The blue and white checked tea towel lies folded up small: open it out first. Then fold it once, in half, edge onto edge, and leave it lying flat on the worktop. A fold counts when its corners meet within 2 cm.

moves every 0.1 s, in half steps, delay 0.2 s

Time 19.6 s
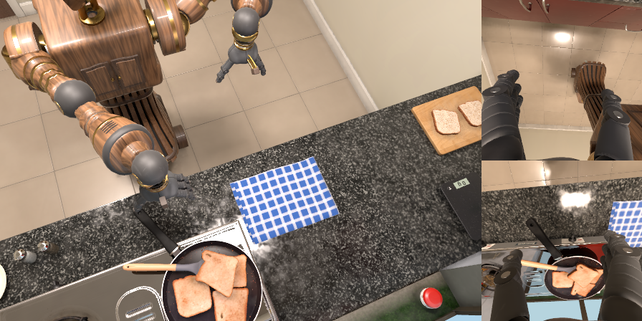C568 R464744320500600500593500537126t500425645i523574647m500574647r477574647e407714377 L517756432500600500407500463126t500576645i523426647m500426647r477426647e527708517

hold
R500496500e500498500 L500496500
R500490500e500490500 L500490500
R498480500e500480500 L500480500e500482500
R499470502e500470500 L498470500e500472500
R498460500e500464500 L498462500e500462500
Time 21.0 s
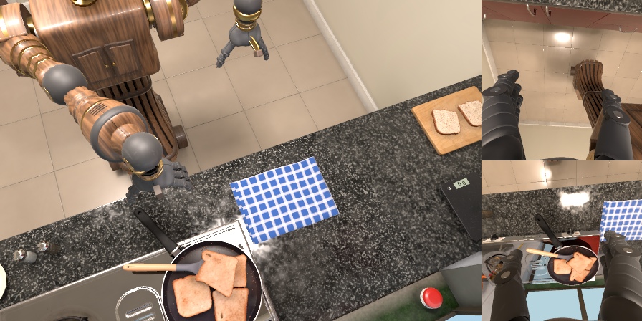C568 R464721320500600500593500537126t500425645i523574647m500574647r477574647e407694376 L517733433500600500407500463126t500576645i523426647m500426647r477426647e525684517

R500456500e500456500 L500456500e500458500
R500454500e500456500 L500456500e500458500
R500456500e500458500 L500456500e500458500
R500452500e500456500 L498454500e498454500
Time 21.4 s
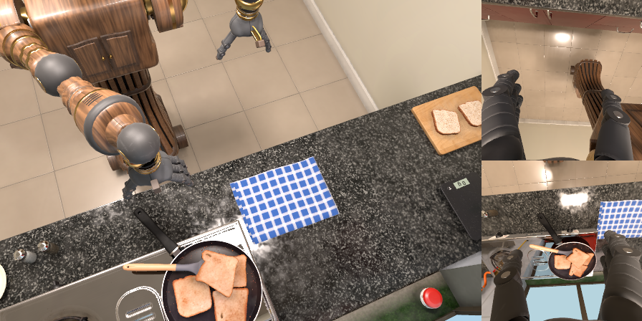C568 R464711320500600500593500537126t500425645i523574647m500574647r477574647e407684376 L517723432500600500407500463126t500576645i523426647m500426647r477426647e525674517

R500454500e500456500 L498456500e498456500
R500454500e500456500 L498454500e500456500
R500454500e500456500 L500454500e498456500
R500454500e500456500 L500456500e500458500
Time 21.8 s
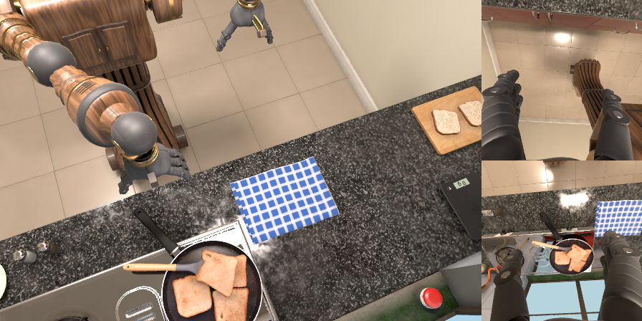C568 R464701320500600500593500537126t500425645i523574647m500574647r477574647e407674376 L517713432500600500407500463126t500576645i523426647m500426647r477426647e525664517

R500456500e500458500 L500456502e502460500
R500456500e500458500 L500456502e500458500
R500456500e500458500 L500456500e500458500
R500460500e500458500 L498462500e506466499
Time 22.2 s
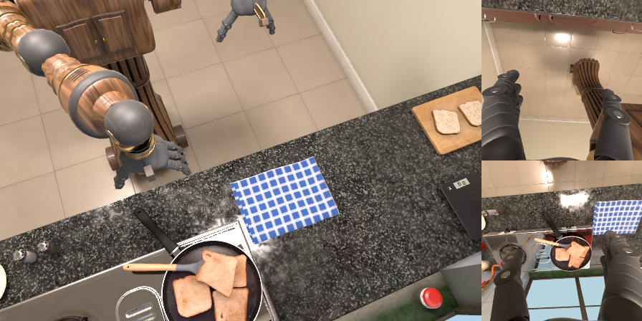C568 R464692320500600500593500537126t500425645i523574647m500574647r477574647e407666376 L517704432500600500407500463126t500576645i523426647m500426647r477426647e525657517

R500470500e498448507 L498470500e512478499
R500480500e498460507 L500480500e508486498
R500488500e499484502 L502488500e502490500
hold
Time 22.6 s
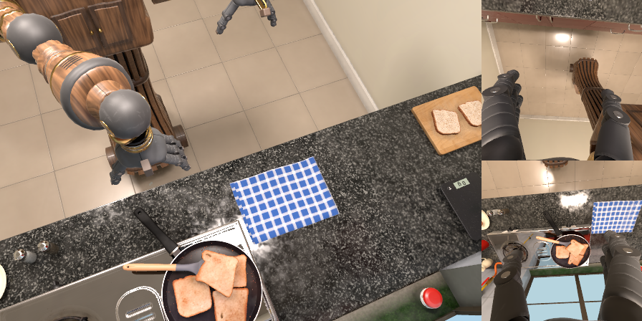C568 R464685320500600500593500537126t500425645i523574647m500574647r477574647e407654377 L517697432500600500407500463126t500576645i523426647m500426647r477426647e527649517

L500498500
L498498500
hold
hold
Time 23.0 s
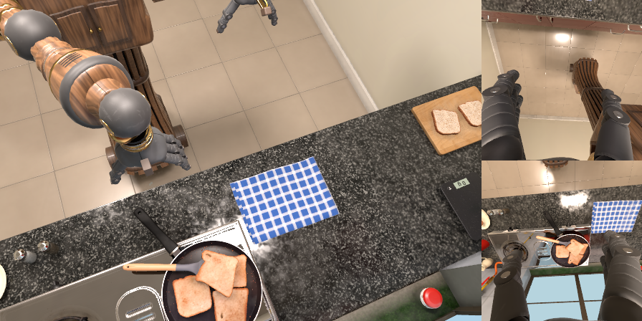C568 R464684320500600500593500537126t500425645i523574647m500574647r477574647e406654377 L517696432500600500407500463126t500576645i523426647m500426647r477426647e527649517

R500498502 Li500498499r500498499
Li500490495r500490495
Li500486493r500486493
Li500480489r500480489
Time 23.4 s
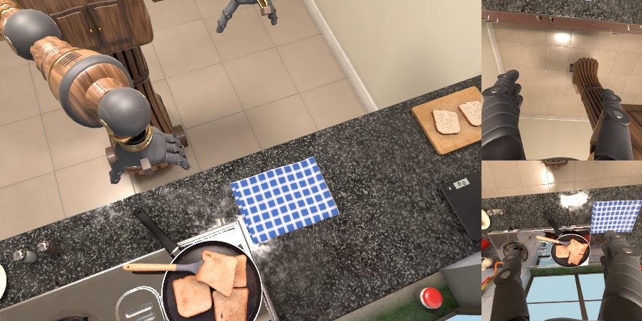C568 R464684320500600500593500537126t500425645i523574647m500574647r477574647e406654377 L517696432500600500407500463126t500576645i523424646m500426647r477424646e526649517

Li500484491r500484491
Li500487491r500487491
Li500491492r500491492
hold
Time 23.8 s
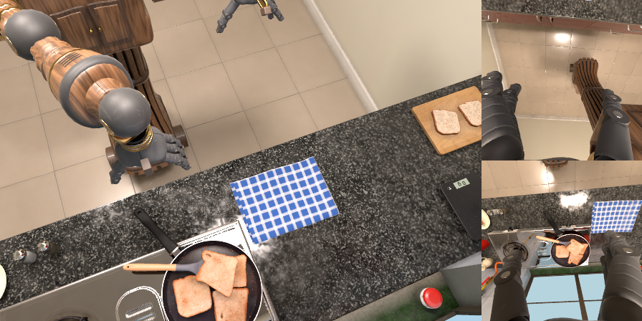C568 R464684320500600500593500537126t500425645i523574647m500574647r477574647e406654377 L517696432500600500407500463126t500576645i523405635m500426647r477405635e526649517

hold
Ri500503499r500503499
Ri500511495r500511495 Li500499500r500499500
Ri500517491r500517491
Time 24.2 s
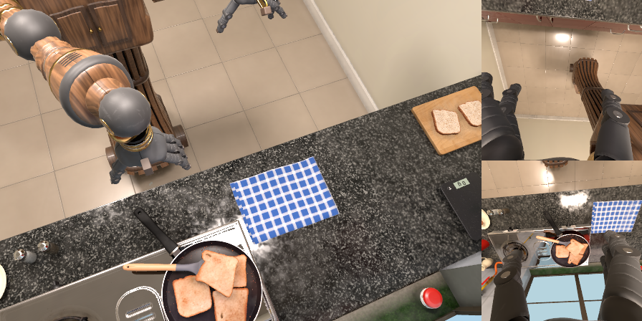C568 R464684320500600500593500537126t500425645i523574647m500574647r477574647e406654377 L517696432500600500407500463126t500576645i523398629m500426647r477398629e526648517

Ri500520489r500520489
hold
Ri500513490r500513490
Ri500507494r500507494
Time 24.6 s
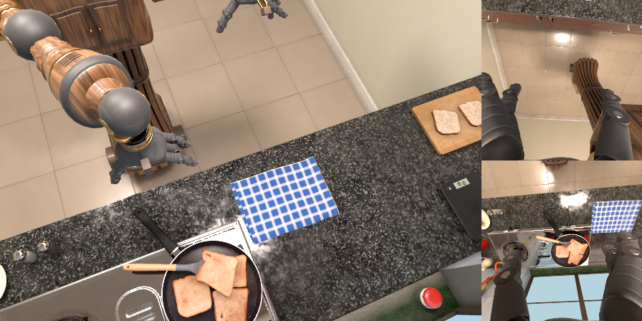C568 R464684320500600500593500537126t500425645i523595636m500574647r477595636e406654377 L517696432500600500407500463126t500576645i523397629m500426647r477397629e526648517

Ri500504497r500504497
Rt500501500i500505495m500499500r500505495
R503504495499502496500t500509500i500504496m500491500r500504496 L508504482498492507500
R511510485498506492500t500512500m500488500e502534483 L517512451494480516500
R510524475500514490500t500511500m500489500e507570463 L522522429489472523500
